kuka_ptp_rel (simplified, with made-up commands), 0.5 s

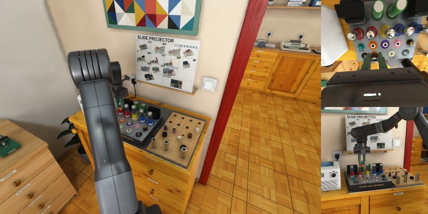R joints 2 48 56 0 76 47, 682 -92 175, -1 0 -100, -76 -65 1, 20. Torso joints 480. Base. Camera -86 -33 689, 75 -31 -58, -38 -92 0

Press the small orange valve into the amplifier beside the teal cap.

PTP_REL {A1 -0.57, A2 2.68, A3 1.67, A4 0.00, A5 -4.37, A6 0.56}
GRIP(0.0)
